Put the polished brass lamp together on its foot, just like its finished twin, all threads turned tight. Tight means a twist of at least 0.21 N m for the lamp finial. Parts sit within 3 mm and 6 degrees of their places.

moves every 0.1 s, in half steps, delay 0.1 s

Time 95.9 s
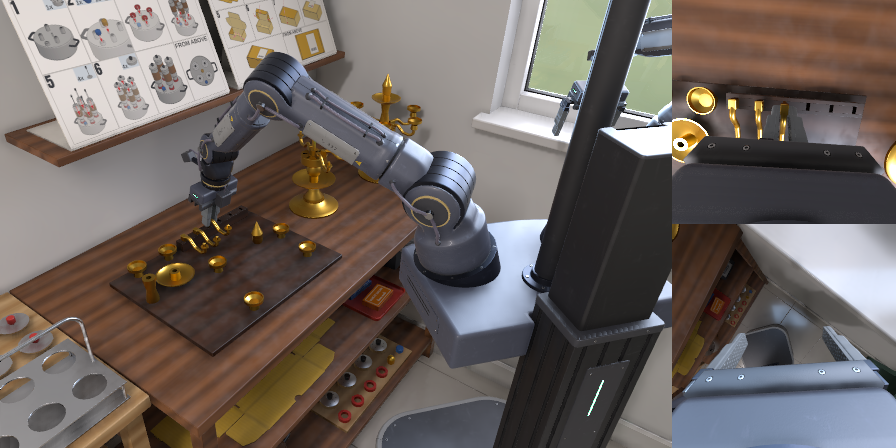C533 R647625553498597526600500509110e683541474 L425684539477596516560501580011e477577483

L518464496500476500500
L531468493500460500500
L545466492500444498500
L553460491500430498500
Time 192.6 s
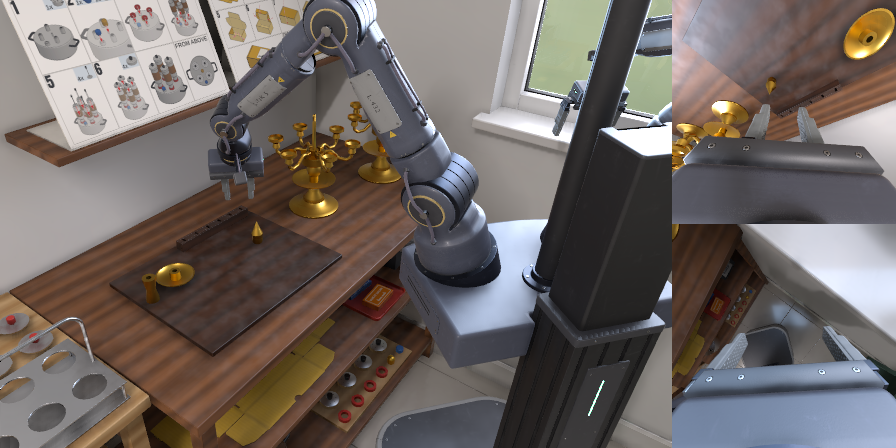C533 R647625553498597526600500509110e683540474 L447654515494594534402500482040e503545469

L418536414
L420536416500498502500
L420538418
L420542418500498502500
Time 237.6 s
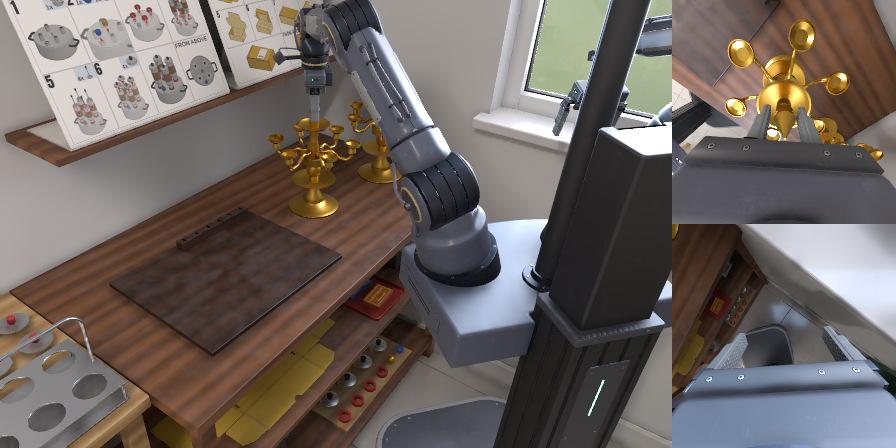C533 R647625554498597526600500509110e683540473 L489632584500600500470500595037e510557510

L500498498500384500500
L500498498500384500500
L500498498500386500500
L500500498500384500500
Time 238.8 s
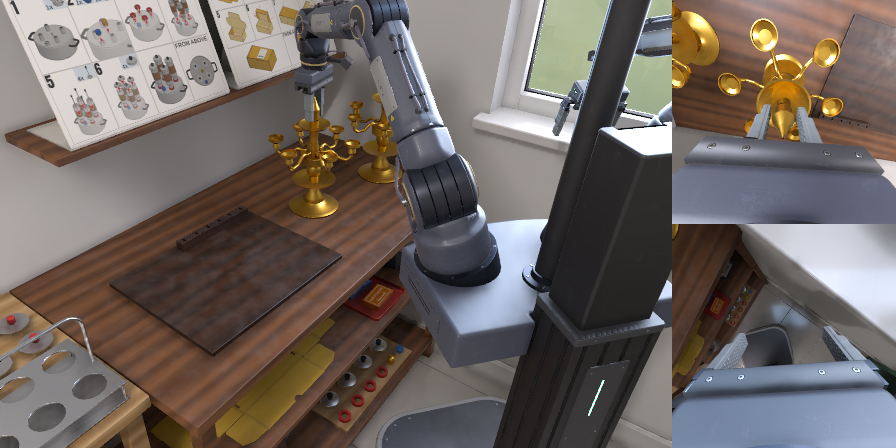C533 R647625554498597526600500509110e683540473 L489632584500600500473500404037e523555516

L500498498500384500500
L500498498500384500500
L500498498502384500500
L500500498502384500500
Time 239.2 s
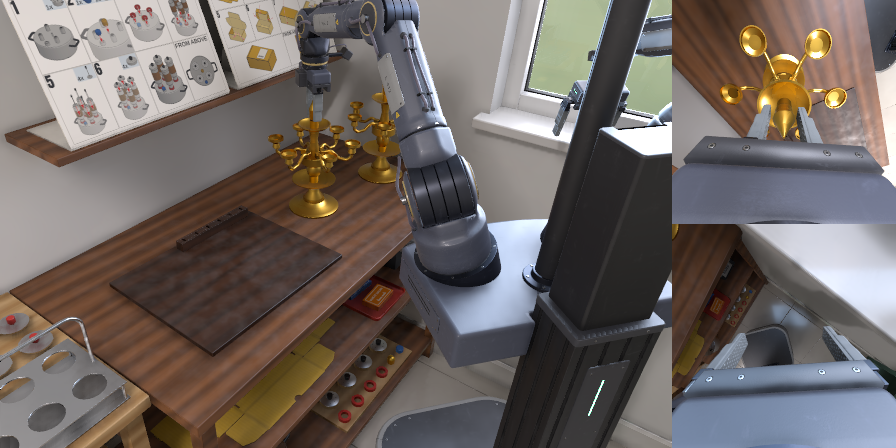C533 R647625554498597526600500509110e683540473 L489632584500600500556500417037e528555518

L500500496500386500500e528508517
L500498498500388500500
L502498498500386500500
L500498498500398500500
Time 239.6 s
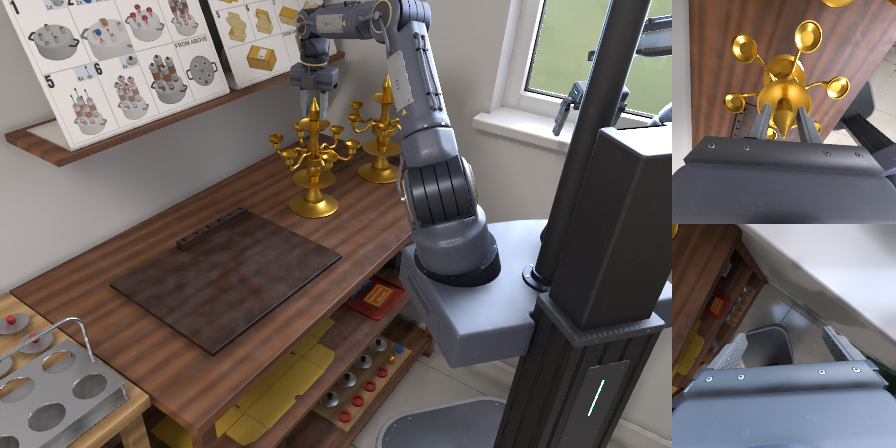C533 R647625554498597526600500509110e683541473 L489632584500600500599500487037e533557521

L500498498500412500500
L500500498500438500500
L500500498500464500494
L500498498500482500500
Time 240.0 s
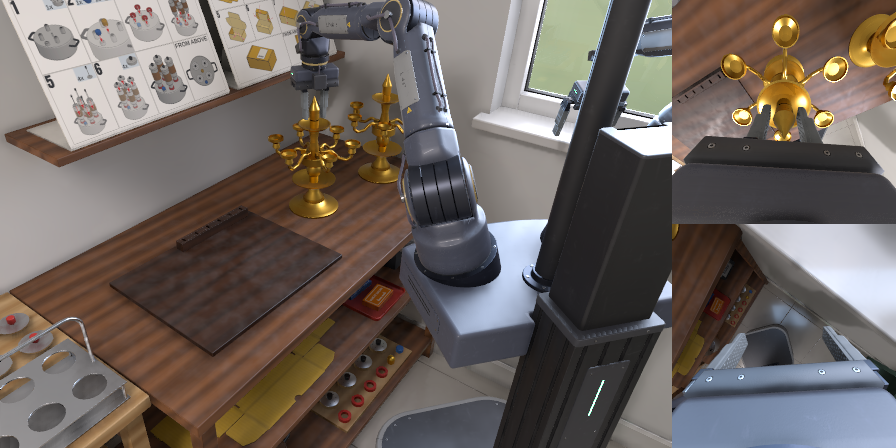C533 R647625554498597526600500509110e683541473 L489632584500600500591500542037e536558523

L500498498
hold
L500500496500502500494
L500498498500500500494
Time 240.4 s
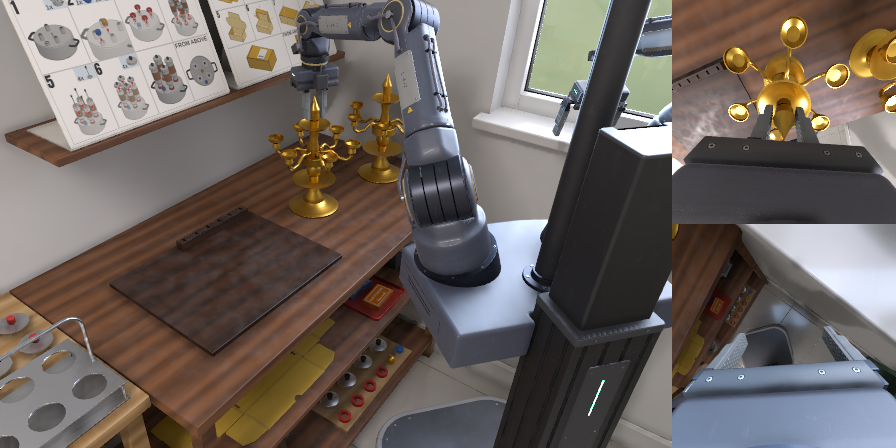C533 R647625554498597526600500509110e683541473 L489632584500600500588500547031e536558523

L500498498500500500494
hold
L500498498500502500494
L500498498500512500500
L500498498500526500500
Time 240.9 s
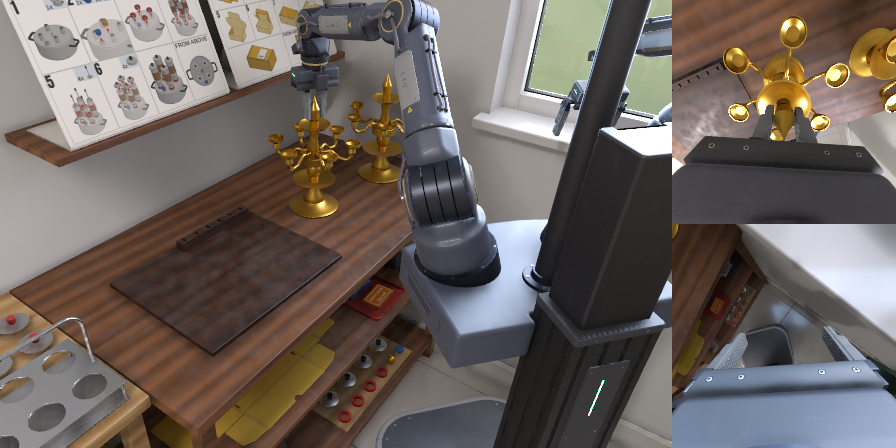C533 R647625554498597526600500509110e683541473 L489632584500600500589500545028e536558523

L500498498500550500500
L500498498500572500500
L500498498500594500500
L500498498500608500500
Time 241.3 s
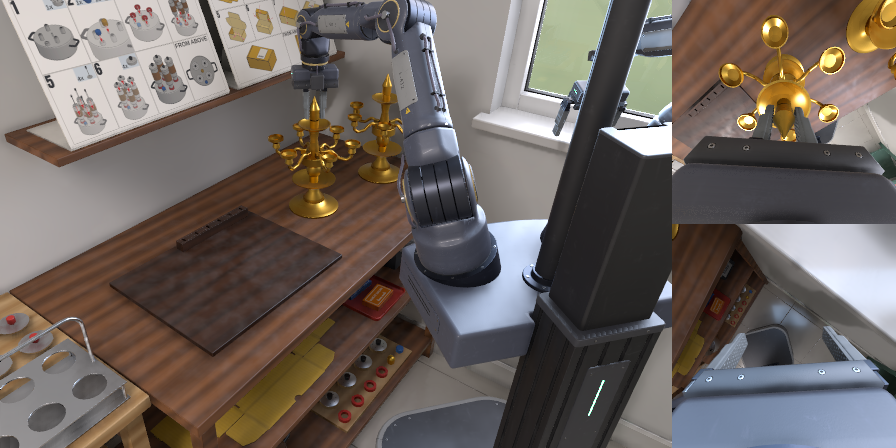C533 R647625554498597526600500509110e683541473 L489632584500600500600500504028e533557521

L500498498500614500500
L500498498500614500500
L500498498500614500500
L500498496500614500500
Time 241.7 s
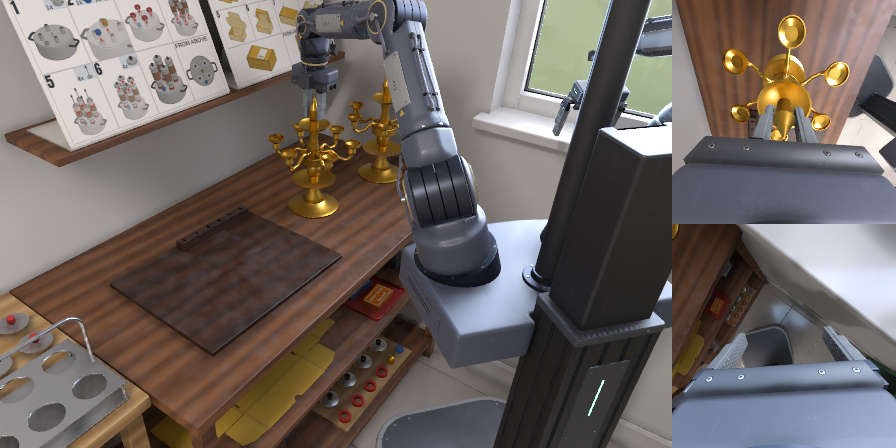C533 R647625554498597526600500509110e683541473 L489632584499600500570500428028e528555518

L500498496500616500500
L500498496500614498500
L500498496500616498500
L500498496500616500500
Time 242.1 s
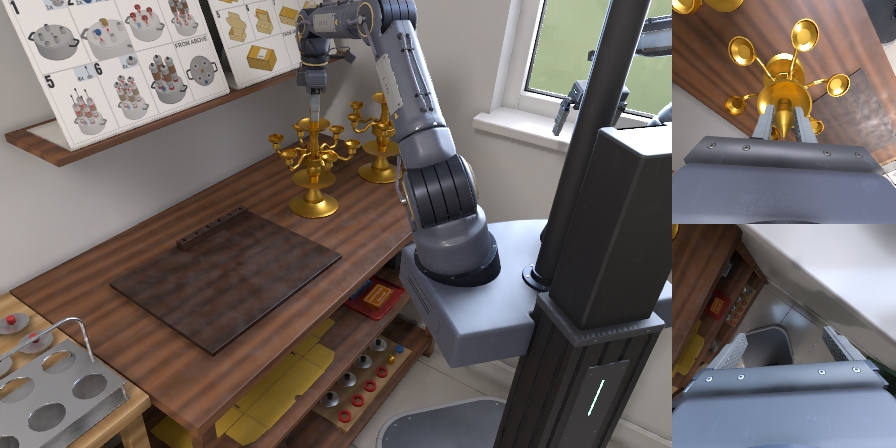C533 R647625554498597526600500509110e683541473 L489632584500600500491500400028e523555515

L500498496500614500500
L500498496500616500500
L500498496500616500500
L500498496500614500500
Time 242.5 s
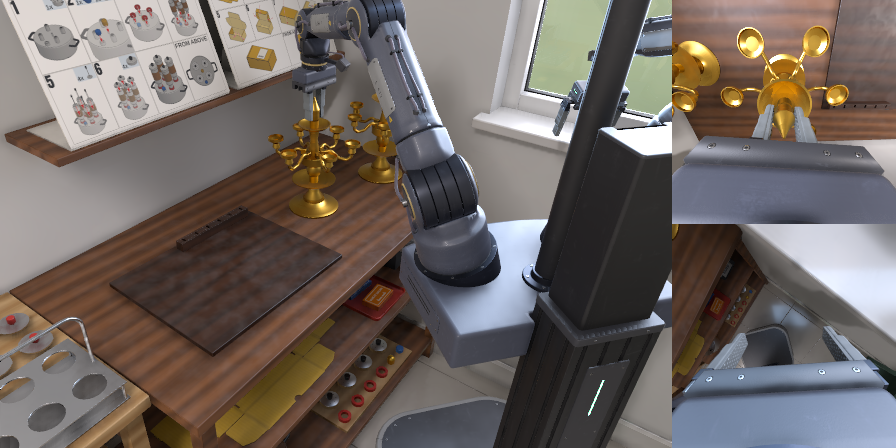C533 R647625554498597526600500509110e683541473 L489632584500600500419500441028e518555513

L500498496500616500500
L500498496500616502500
L500498496500614502500
L500498496500616502500
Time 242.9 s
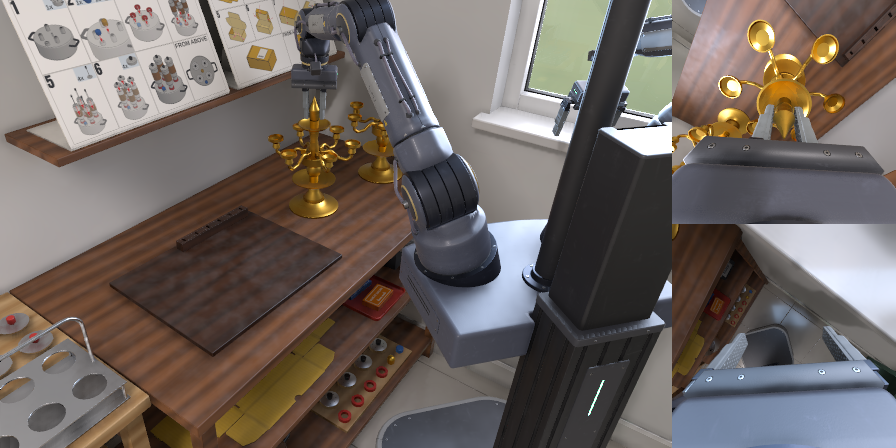C533 R647625554498597526600500509110e683541473 L489632584500600500401500512028e514556512

L498498496500614502500
L498498496500614502500
L498498496500616502500
L498498496500614500500
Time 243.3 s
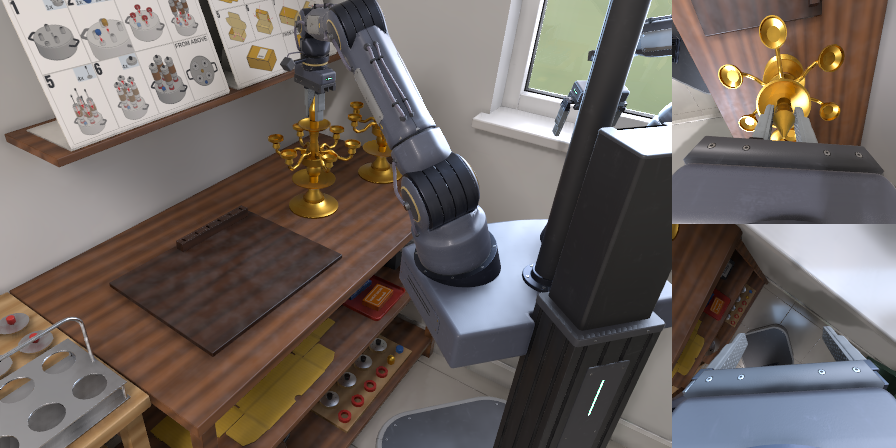C533 R647625554498597526600500509110e683541473 L489632584500600500445500583028e510557510

L498498496500614500500
L498498496500614500500
L498498496500614500500
L498498496500616500500
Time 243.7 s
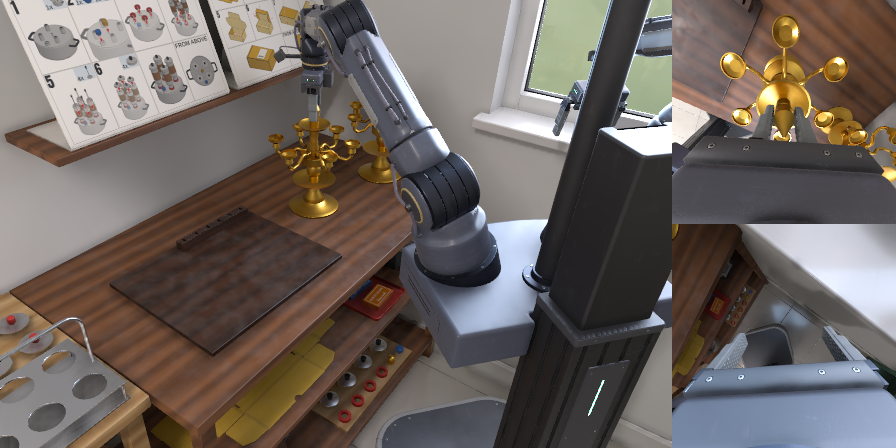C533 R647625554498597526600500509110e683541473 L489632584500600500536500593028e505559508

L498498496500604500500
L498498498500584500500
L498498498500558500500
L498498498500536500500
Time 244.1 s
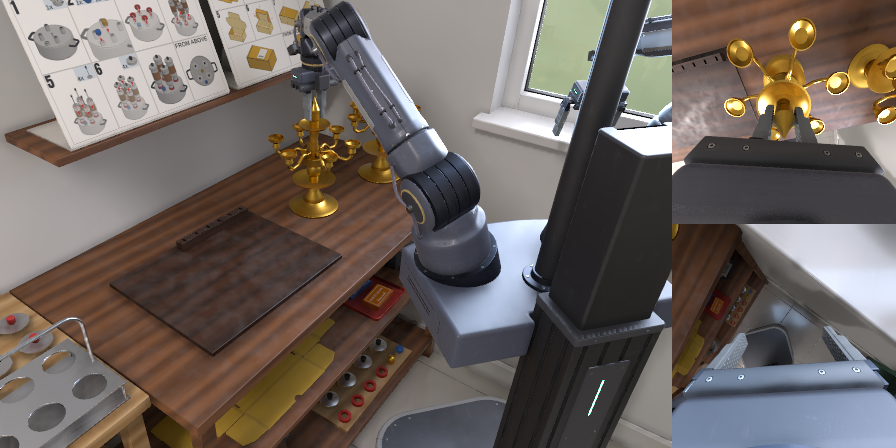C533 R647625553498597526600500509110e683541473 L489632584500600500588500548028e503561508

L498498498500518500500
hold
hold
L500498498500500500510
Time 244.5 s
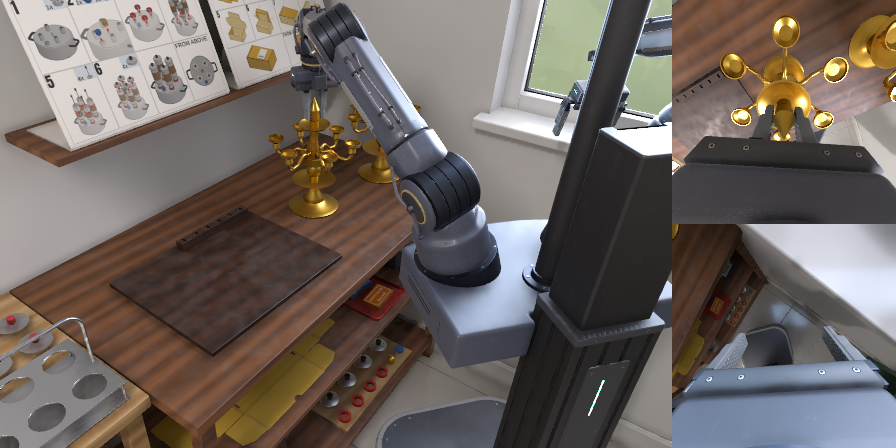C533 R647625554498597526600500509110e683541473 L489632584500600500593500536028e502561508

L500498498500500500509
hold
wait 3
L500500498500498500500
L500498498500488500500
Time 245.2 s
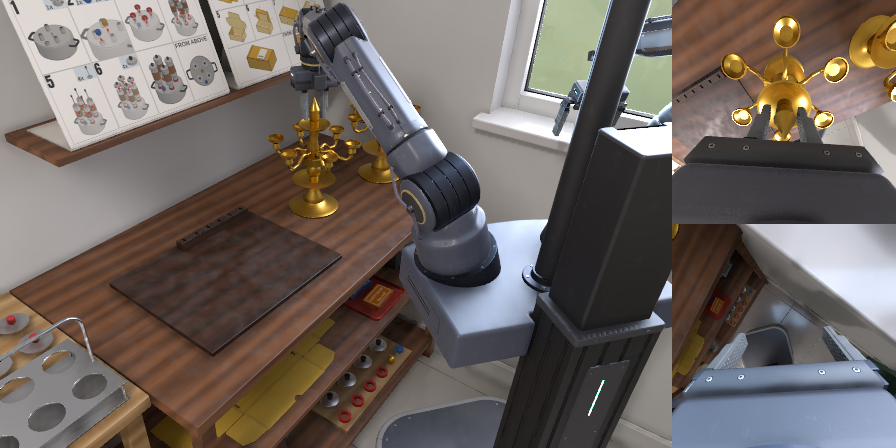C533 R647625554498597526600500509110e683541473 L489632584500600500593500537037e502561508

L500498498500474500500
L502498498500452500500
L502498498500428500500
L500498496500408500500
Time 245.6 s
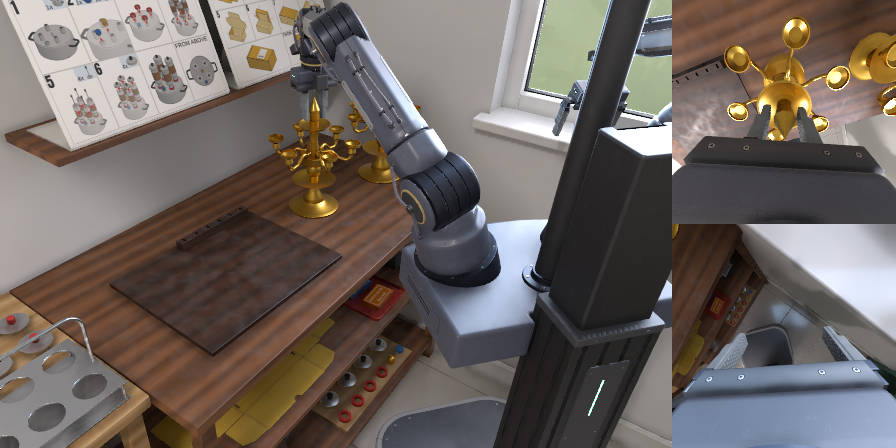C533 R647625554498597526600500509110e683541473 L489632584500600500580500560037e504561508

L500498496500394500500
L502498498500386500500
L500498498500386500500
L500498498500384500500e525488509
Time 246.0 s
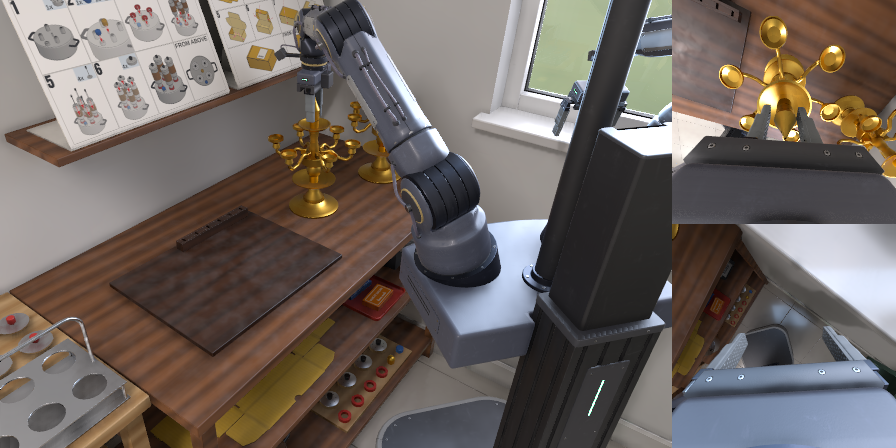C533 R647625553498597526600500509110e683541473 L489632584500600500513500599037e507559509

L500498498500388500500
L500498498500388502500
L500500498500388500500
L502500498500384500500
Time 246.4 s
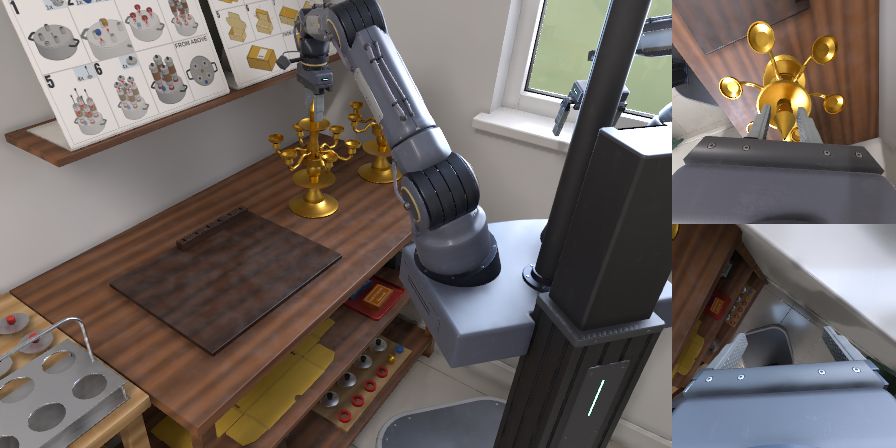C533 R647625554498597526600500509110e683540473 L488632584500600500435500576037e512556511

L500498498500384500500
L500498498500386500500
L500498498500384500500
L502498498500384500500
